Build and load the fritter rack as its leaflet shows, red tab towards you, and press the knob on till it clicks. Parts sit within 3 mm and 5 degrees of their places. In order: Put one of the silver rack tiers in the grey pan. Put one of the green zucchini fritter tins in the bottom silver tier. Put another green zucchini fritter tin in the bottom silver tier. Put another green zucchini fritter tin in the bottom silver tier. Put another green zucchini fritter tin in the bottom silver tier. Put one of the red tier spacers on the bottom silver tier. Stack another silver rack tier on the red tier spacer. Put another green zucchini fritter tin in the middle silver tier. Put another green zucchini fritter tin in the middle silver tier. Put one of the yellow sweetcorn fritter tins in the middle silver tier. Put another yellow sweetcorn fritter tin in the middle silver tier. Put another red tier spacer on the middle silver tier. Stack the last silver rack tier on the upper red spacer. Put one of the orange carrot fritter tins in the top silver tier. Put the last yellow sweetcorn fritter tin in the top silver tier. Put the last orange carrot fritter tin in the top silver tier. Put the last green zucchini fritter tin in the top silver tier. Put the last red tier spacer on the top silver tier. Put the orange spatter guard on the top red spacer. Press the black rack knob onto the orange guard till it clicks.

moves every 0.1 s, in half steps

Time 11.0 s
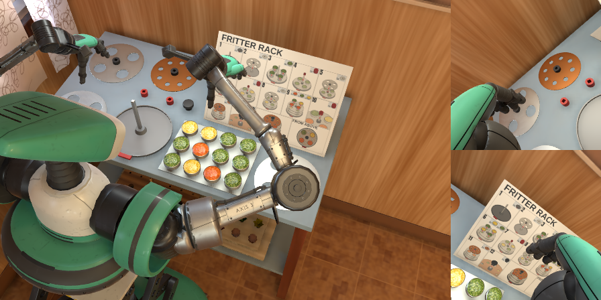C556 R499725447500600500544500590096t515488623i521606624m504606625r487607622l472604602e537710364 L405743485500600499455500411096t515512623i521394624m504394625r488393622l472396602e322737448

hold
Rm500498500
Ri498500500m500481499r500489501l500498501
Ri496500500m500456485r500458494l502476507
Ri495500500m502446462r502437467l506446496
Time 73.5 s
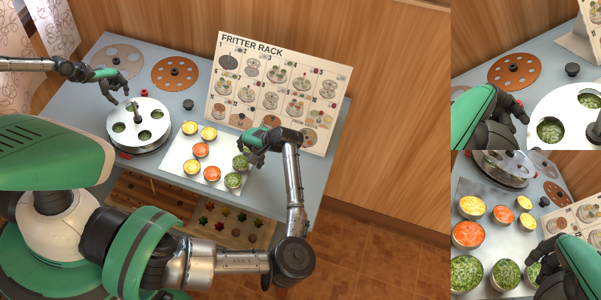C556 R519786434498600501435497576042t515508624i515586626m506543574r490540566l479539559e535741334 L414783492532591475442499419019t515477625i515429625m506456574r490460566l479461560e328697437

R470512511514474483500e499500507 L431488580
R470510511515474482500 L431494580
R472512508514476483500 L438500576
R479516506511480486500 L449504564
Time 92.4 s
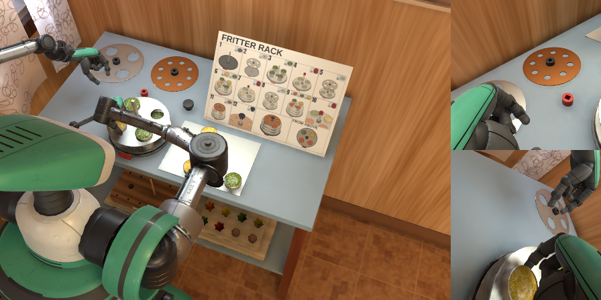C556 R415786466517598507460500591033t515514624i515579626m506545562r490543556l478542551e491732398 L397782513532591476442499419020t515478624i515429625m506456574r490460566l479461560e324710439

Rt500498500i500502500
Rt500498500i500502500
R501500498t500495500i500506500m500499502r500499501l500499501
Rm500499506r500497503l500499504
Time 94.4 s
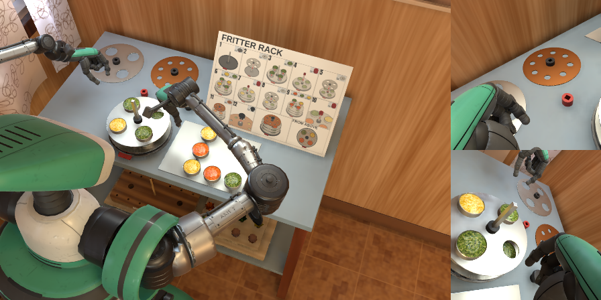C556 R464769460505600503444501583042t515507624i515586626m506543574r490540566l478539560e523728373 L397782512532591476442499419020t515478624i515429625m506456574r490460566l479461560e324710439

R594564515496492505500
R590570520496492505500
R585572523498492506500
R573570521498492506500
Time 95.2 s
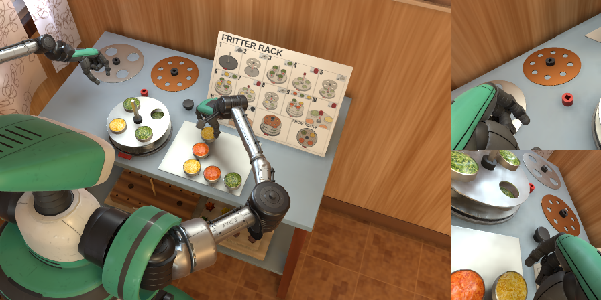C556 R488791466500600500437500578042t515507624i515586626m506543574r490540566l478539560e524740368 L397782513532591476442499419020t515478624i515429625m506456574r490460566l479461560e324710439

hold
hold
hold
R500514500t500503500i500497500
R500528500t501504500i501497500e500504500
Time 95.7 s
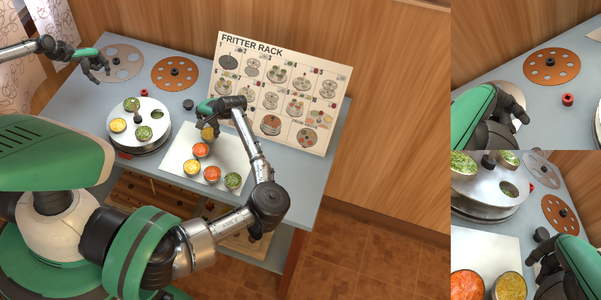C556 R488792466500600500438500578041t515508624i515585626m506543574r490540566l478539560e524740368 L397782513532591476442499419020t515478624i515429625m506456574r490460566l479461560e324710439

R500534500t500501500i501500500
R501528498t500502500i500498500
R498520499t500507500i500493500m500500499r500500499l501500499
R498512499t500504500i500496500m500500501r500500501l501500500
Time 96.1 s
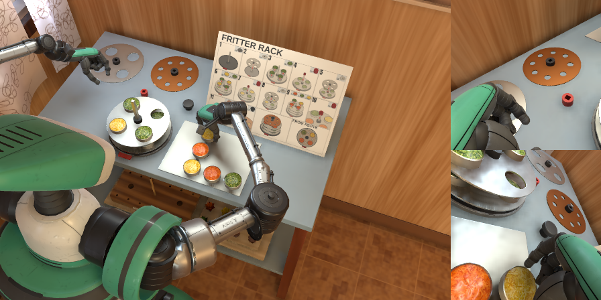C556 R488798466500600500438500578035t515512624i515581626m506543574r490540566l479539559e524742368 L397782513532591476442499419020t515478624i515429625m506456574r490460566l479461560e324710439

R500504500t500504500i500495500r500500501
Rt500502500
Rt501508499i501491499m500500498r500500498l500500498
Rt501514498i501486498m500500497r500500497
R500496500i501486498m500500497r500500497l500500497
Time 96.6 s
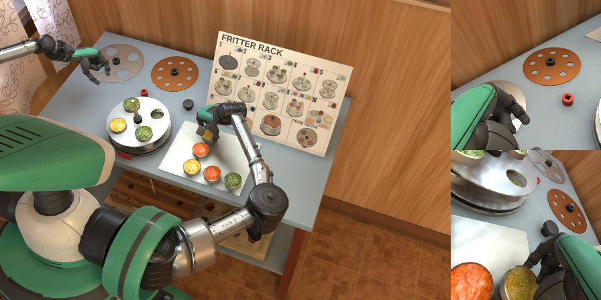C556 R488798466500600500437500578031t515515624i515578626m506543573r490540564l479539558e524742368 L397782513532591476442499419020t515478624i515429625m506456574r490460566l479461560e324710439

R494478501t501515498i501484497m500500497r500500497
R486460504m500500497r500500497l501500498
R464450515m500500497r500500497l501501498
R440450523m500500497r500500497l500501498
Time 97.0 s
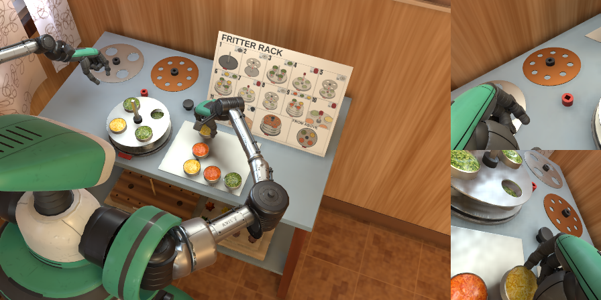C556 R485792467500600500438500578031t515515624i515577625m506543569r491540561l479540555e524740370 L398782513532591476442499419020t515478624i515429625m506456574r490460566l479461560e324710439

R420450530
R411454533i502485498m500500497r500501497l500500498e465476552
R403460529e462476552
R400466524501500498500m500500497l500501498e459480549
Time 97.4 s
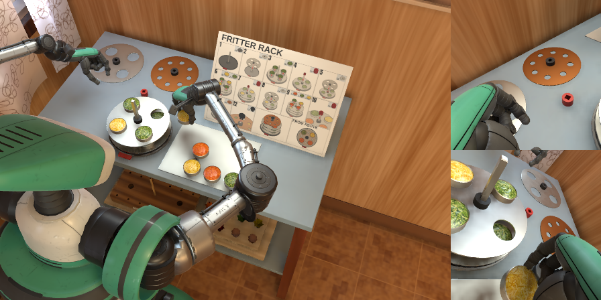C556 R467783474500600500437500578031t515515624i515578625m506543565r491541558l479540553e517736380 L397782513532591476442499419020t515478624i515429625m506456574r490460566l479461560e324710439

R401478522m500501498r499501499e453488547
R406488523e447494545
R428504518e456498534
R454516511m500501499r500501499l500501499
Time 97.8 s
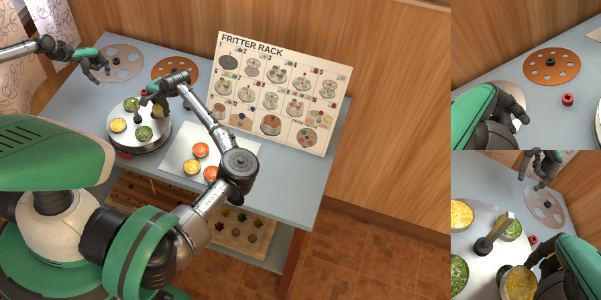C556 R448780478501600500437501578031t515515624i515578625m506544563r490541557l478541552e507734389 L397782513532591476442499419020t515478624i515429625m506456574r490460566l479461560e324710439

R481514505
R494506501
hold
hold
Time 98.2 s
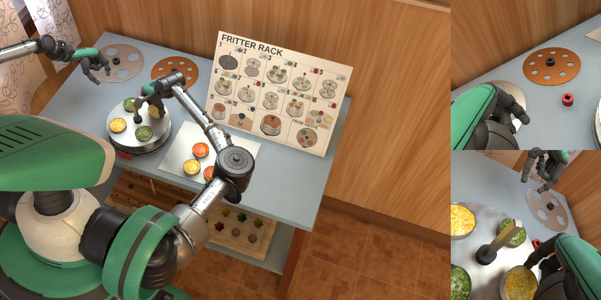C556 R446782479501600500437500578032t515515624i515578625m506545562r490542556l478542551e505735390 L398782513532591476442499419020t515478624i515429625m506456574r490460566l479461560e324710439

R499506502
R500514503
R500516503
R500512500t500512499i501488499r500501500
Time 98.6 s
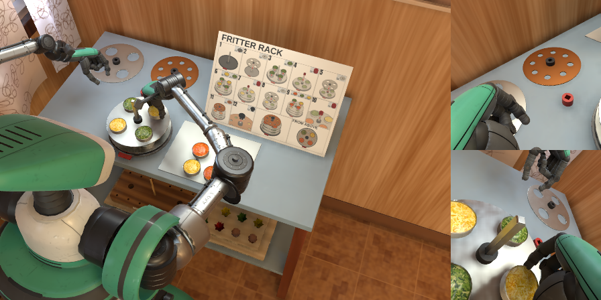C556 R446785480501600500437500578032t515515624i515578625m506545562r490542556l478542551e505736390 L397782513532591476442499419020t515478624i515429625m506456574r490460566l479461560e324710439

R500508500t500504500i500496500
Rt500499500i500501500r500499500
Rt500499500i500501500r500499500
Rt500498500i500502500
Rt500498500i500502500
Rt500495500i500505500m500499502r500500501l500499501
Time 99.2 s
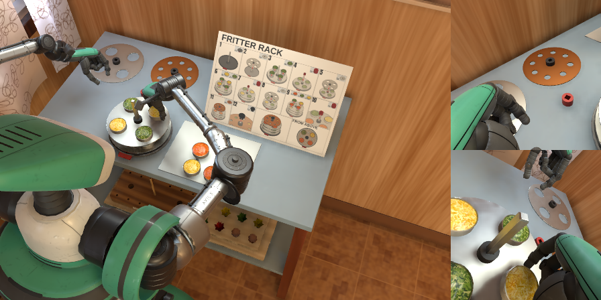C556 R446786480501600500437500578036t515512625i515581626m506545562r490542556l478542551e505737390 L397782513532591476442499419020t515478624i515429625m506456574r490460566l479461560e324710439

Ri500505500m500499506r500499504l501497503
Rm500498507l500499503
R503490497500498500500m500499507r500499507l501499505 L516504500500496500500
R508470494500496500500m500500505l500499504 L544512500500488500500
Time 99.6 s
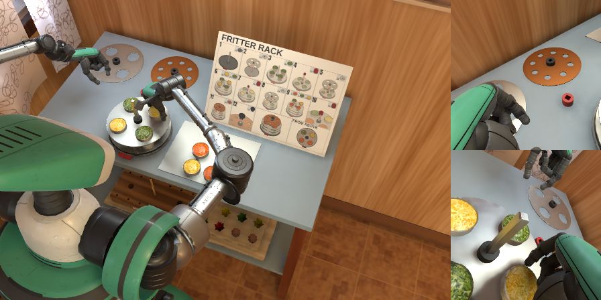C556 R446785479501600500437500578041t515508625i515585626m506543570r490540561l478540555e505736390 L398783513533591476443499418020t515478624i515429625m506456574r490460566l479461560e325710439

R525458482500494500500m500501504r500500504l500500503 L574518499500480500500
R551464467500490500500r500500502l500500502 L592520498501474498500
R574476455500486500500r500500502 L599522496503472500500
R586488446499486502500e563498443 L600524495503472500500
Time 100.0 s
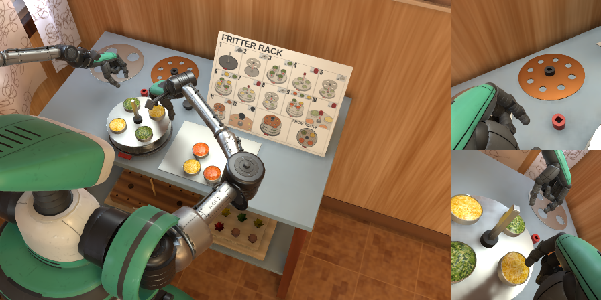C556 R455778474501600501432500573042t515507625i515585626m506544574r490540565l478540558e513735384 L415787513537591482457499410020t515478624i515429625m506456574r490460566l479461560e338703444

R583496447499486502500l500500501 L582524495503476500500e607456518
R572504451497488500500 L551524498502484501500
R558508458497488500500 L527520502500490500500e547492505
R560510456498488499500l501499500 L516516503501492498500e526500503
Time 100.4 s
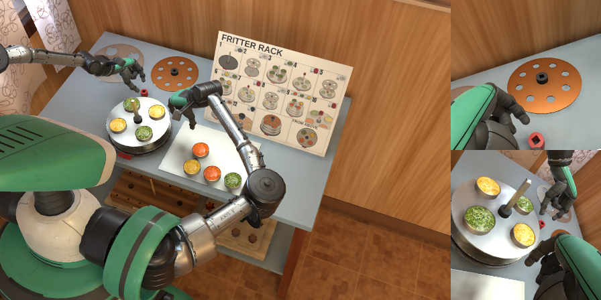C556 R470779463500600501426500567042t515507625i515585626m506544574r490540566l478540559e523735373 L428792512538591487468500405020t515478624i515429625m506456574r490460566l479461560e354697447

R572514448500486500500 Le510504503
R576516443499488502500 L504502498
R568514450499488502500
R548510464
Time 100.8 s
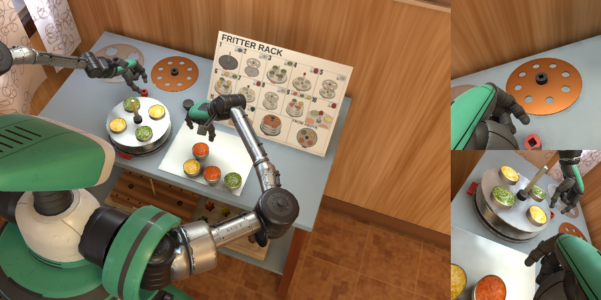C556 R484782453500600501420500560042t515507625i515585626m506544574r490540566l479539559e529737361 L429793512539591488470500405020t515478624i515429625m506456574r490460566l479461560e356698447

R521504484498496499500
hold
hold
hold
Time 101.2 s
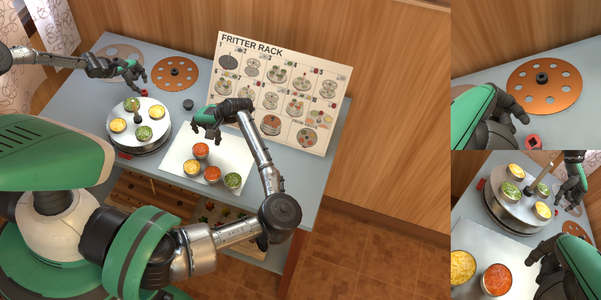C556 R487782451501600500419500559042t515507625i515585626m506544574r490540566l479539559e530737359 L429793512539591488470500405020t515478624i515429625m506456574r490460566l479461560e356698447

L500516500t500498500e502512504
L499532502t500494499i500504499m500500499r500500499l500500499e505520507
L499540502t500498500i500501500m499500500r500501500l500500501e505526509
L500530503t500498500i500501500m499500500r500500499l501500500e505520509
